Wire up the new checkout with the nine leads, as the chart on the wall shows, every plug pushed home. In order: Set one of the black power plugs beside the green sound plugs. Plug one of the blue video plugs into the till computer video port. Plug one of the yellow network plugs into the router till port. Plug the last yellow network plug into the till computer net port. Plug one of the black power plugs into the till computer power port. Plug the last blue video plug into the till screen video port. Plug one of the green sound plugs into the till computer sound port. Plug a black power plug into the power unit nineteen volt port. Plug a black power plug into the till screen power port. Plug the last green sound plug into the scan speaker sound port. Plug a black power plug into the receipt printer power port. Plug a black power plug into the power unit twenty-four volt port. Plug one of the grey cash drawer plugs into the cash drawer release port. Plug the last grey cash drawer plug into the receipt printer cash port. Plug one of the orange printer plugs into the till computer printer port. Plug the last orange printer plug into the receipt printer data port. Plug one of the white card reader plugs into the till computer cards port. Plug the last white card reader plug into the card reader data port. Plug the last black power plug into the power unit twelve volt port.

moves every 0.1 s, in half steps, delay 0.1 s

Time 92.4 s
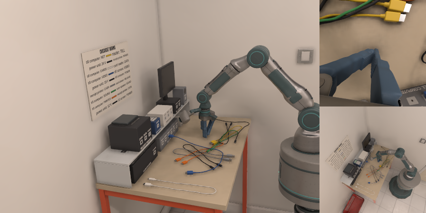C518 R560695672500600500412500453000e628571640

R501480498
R501466498502496501500
R504456497503490502500
R507458495507480504500
R510468490509468505500
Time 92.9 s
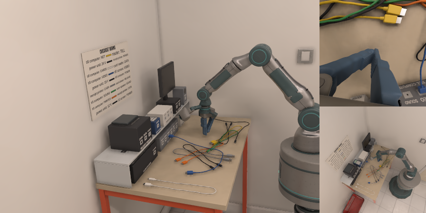C518 R560687672498600503416500447000e632567637

R512478486513454510500
R513484484513446514500
R514490483514442517500
R514492483512442516500
R514492483511444517500
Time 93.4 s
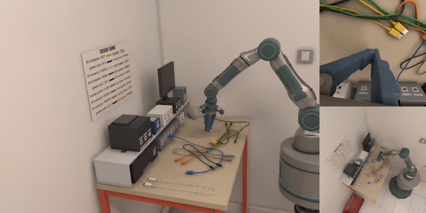C518 R563684668485598510445500416000e642560632

R513492484508448518500
R511494483504450518500
R511494483503454515500
R511494483503456515500
R511492483500458516500
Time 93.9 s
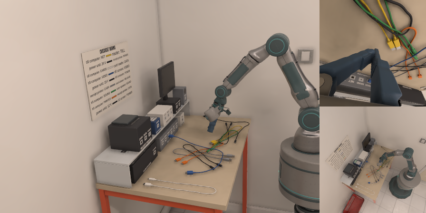C518 R566682664467594504488500401000e650556630

R510494483498458515500
R510494483498458515500
R512494482498456515500
R513494480496454516500
R513496480493452517500
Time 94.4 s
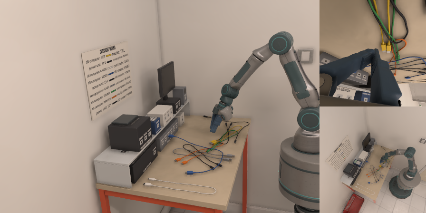C518 R568681659455589488527500404000e654555633

R512500479493452517500
R512512482492458514500
R511524483494466510500
R509536489496480507500
R506540494499490502500
